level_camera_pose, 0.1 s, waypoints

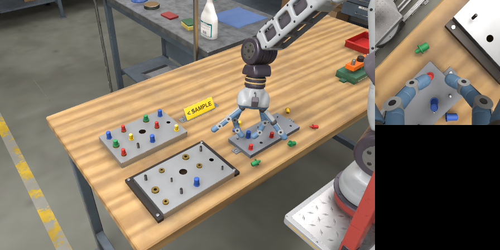R 171 671 793, -8 93 -36, -99 -4 12, 126, tips 18 -102 130, 18 105 127, -18 18 147, -18 -18 147. Camera 757, -1 62 78, 100 2 0
R543668448492593464401496512126t500500500i500500500m500500500r500500500

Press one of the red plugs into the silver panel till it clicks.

R545669451480587456407496536126t500499499i500501499
